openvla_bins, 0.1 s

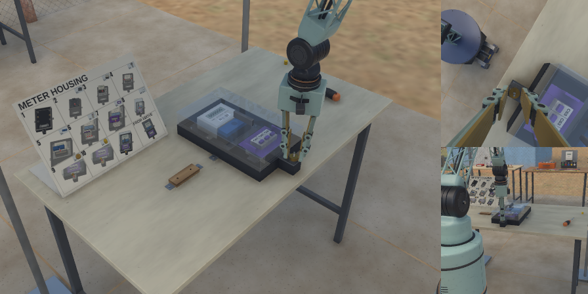R 225 12 1410, -1 78 62, -94 -21 26, 33. Camera 966, 0 -78 -62

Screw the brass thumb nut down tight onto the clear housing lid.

128 128 128 128 103 108 47
